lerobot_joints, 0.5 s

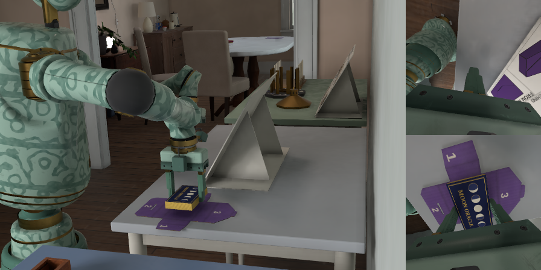R joints 102 59 -115 124 -128 83 -17, 399 -260 40, 0 0 -100, 87 -49 0, 69. L joints 60 26 -54 104 115 -129 -8, 453 86 70, -12 -22 -97, 89 -46 0, 0. Torso joints 265. Base. Camera 227 -1515 530, 17 95 -26, 98 -19 -5
{"right_j1.pos": 101.8, "right_j2.pos": 59.1, "right_j3.pos": -115.3, "right_j4.pos": 124.2, "right_j5.pos": -127.7, "right_j6.pos": 82.8, "right_j7.pos": -16.9, "right_grip.pos": 63, "left_j1.pos": 59.6, "left_j2.pos": 26.0, "left_j3.pos": -53.5, "left_j4.pos": 103.9, "left_j5.pos": 114.9, "left_j6.pos": -128.6, "left_j7.pos": -8.4, "left_grip.pos": 0, "t1.pos": 265.5, "forward.pos": 0.0, "left.pos": 0.0, "turn_left.pos": 0.0}

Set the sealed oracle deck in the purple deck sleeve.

{"right_j1.pos": 100.7, "right_j2.pos": 51.9, "right_j3.pos": -112.8, "right_j4.pos": 118.0, "right_j5.pos": -125.2, "right_j6.pos": 83.0, "right_j7.pos": -16.4, "right_grip.pos": 54, "left_j1.pos": 59.5, "left_j2.pos": 26.0, "left_j3.pos": -53.4, "left_j4.pos": 103.8, "left_j5.pos": 114.9, "left_j6.pos": -128.5, "left_j7.pos": -8.5, "left_grip.pos": 0, "t1.pos": 265.5, "forward.pos": -25.9, "left.pos": -23.6, "turn_left.pos": -0.3}
